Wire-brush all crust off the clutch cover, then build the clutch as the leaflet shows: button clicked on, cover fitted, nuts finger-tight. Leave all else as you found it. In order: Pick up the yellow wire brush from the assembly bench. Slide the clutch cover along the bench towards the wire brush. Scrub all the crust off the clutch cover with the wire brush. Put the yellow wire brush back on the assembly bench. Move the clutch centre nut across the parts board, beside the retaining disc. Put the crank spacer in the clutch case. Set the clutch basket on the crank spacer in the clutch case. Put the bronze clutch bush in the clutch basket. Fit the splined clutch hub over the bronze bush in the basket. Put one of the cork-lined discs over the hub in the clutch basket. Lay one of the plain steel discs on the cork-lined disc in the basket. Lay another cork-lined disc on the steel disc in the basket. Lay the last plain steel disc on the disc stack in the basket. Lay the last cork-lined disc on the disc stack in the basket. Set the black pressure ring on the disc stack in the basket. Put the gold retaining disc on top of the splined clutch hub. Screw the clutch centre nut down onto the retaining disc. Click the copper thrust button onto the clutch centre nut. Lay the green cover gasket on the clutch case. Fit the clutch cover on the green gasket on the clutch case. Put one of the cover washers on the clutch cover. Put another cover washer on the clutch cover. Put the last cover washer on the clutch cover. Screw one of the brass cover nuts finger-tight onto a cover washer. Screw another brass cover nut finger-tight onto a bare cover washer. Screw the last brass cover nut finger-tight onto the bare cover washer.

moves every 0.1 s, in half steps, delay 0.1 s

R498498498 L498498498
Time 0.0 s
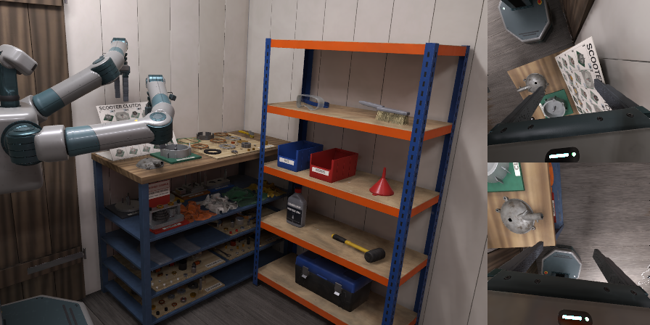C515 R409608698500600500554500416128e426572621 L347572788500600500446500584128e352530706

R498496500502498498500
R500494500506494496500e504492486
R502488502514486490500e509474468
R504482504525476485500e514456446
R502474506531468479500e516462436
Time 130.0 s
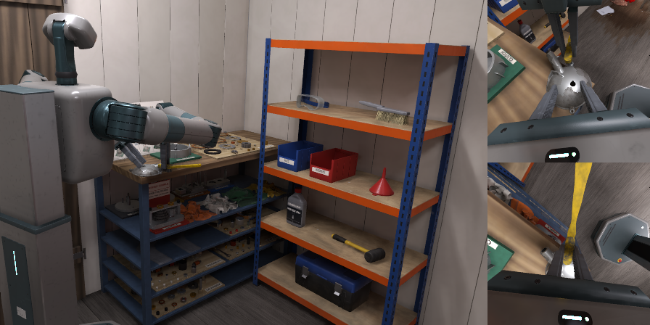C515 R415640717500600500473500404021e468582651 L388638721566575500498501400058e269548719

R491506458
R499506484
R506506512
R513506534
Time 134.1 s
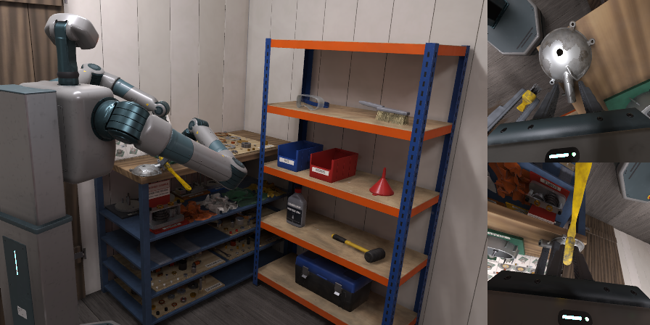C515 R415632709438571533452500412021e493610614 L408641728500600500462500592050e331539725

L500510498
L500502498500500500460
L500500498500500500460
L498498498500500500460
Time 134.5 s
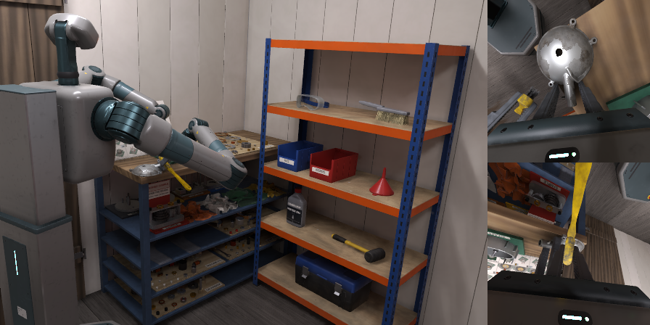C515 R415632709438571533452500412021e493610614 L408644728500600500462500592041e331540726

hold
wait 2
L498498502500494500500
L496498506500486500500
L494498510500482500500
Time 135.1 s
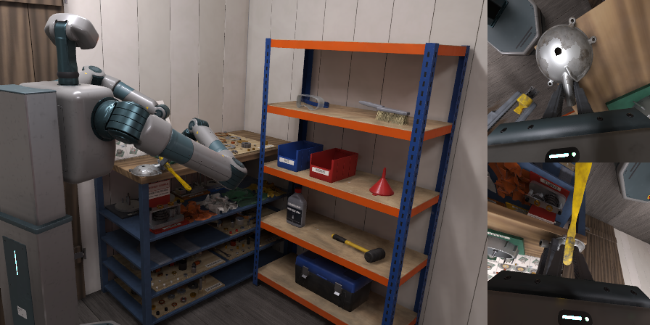C515 R415632709438571533452500412021e493610614 L408644728500600500460500592026e331541726

L494498510502484500500
L496498506502488500500
hold
L498498500500498500500
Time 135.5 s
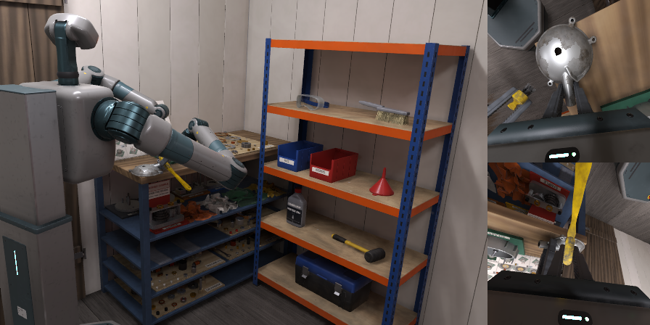C515 R415632709438571533453500412021e493610614 L408644730500600500452500587026e330541726

hold
hold
R490516502
R480534507 L500498498
R470550511 L500498498500502500500
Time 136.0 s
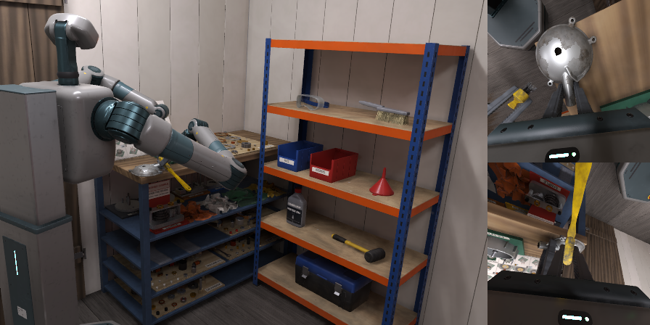C515 R414633709438571533453500412021e493610614 L407644730500600500451500587026e330541726

R467550515
R474540511
R478522511502502500500
R469488515
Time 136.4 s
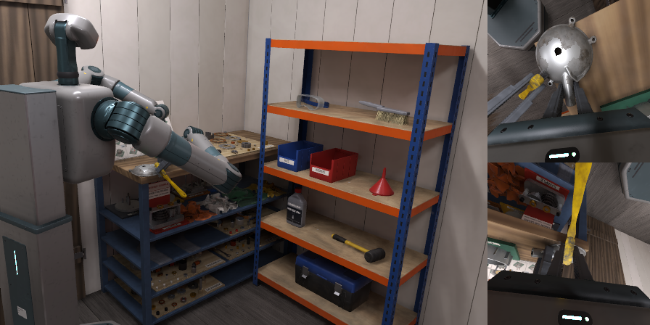C515 R408642712438571533453500412021e488615616 L408644730500600500452500588026e330541726

R461468519
R480488507
R512526488
R541556473
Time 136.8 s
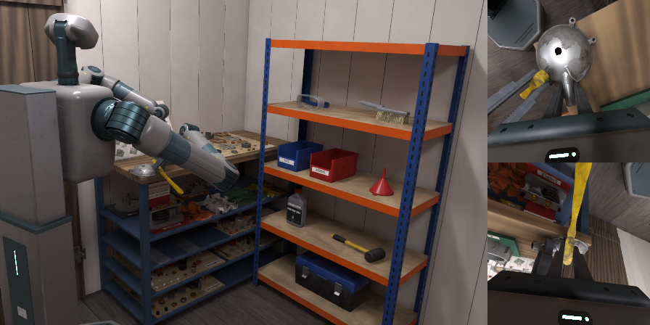C515 R405639714439571535452501412021e486614619 L407644730500600500453500588026e330541726

R547562470
R514526488
R476480509
R449448524 L500498498500494500500
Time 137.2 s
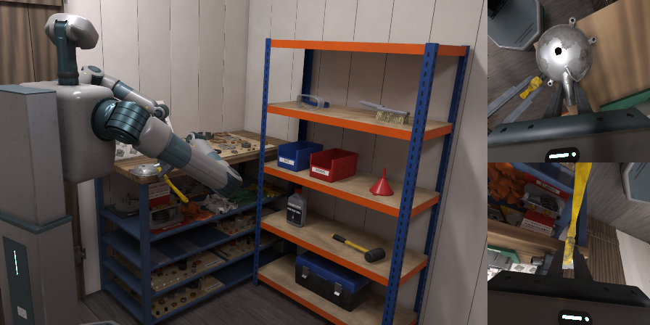C515 R411646710438570534452500412021e489617612 L407644730500600501453499588026e330541726

R443444526 L498498500498488500500
R476482507500500500500 L498498502498486500500
R512524486 L498498502500484498500
R541556469500502502500 L500498502500484498500
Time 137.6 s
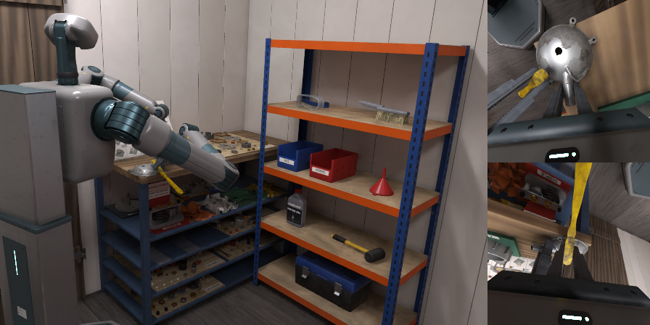C515 R405639714439571535452501413021e486614619 L407644731499600500449500586026e330541726

R545560467 L500498504500484498500
R514524486 L498498504500484498500e500500500
R476480509498502498500 L496498504500486500500
R449448524498502498500 L496498506500486500500
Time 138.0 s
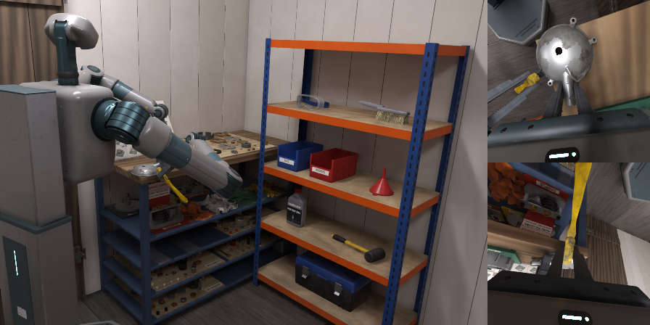C515 R411646710438570536450500413021e489618611 L406644732499600501442499581026e329540726

R445444528 L496498506498484498500
R476480509500502500500 L498498504498484498500
R512524486500502500500 L498498502498484498500
R541554467 L498498500500484498500
